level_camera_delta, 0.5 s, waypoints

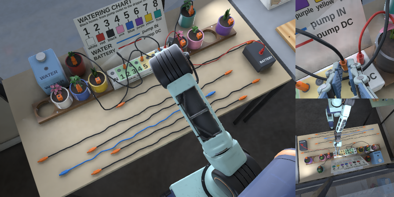R 51 1106 729, -18 69 70, 97 -1 26, 13. Base. Camera 1200, -1 92 40, 100 1 0

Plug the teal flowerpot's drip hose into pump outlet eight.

R500517498499500500487 B500500500
